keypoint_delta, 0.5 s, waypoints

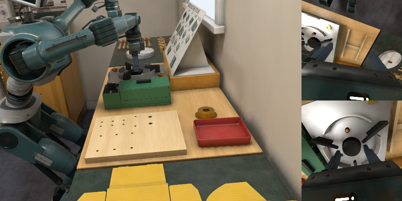R -99 403 1270, 0 100 0, -4 0 100, 70. L -202 285 1460, 0 100 0, -11 0 99, 110. Base. Camera 506, -3 41 91, 100 8 0

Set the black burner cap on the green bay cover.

R500514500499500540501499460 L500500500 B500500500
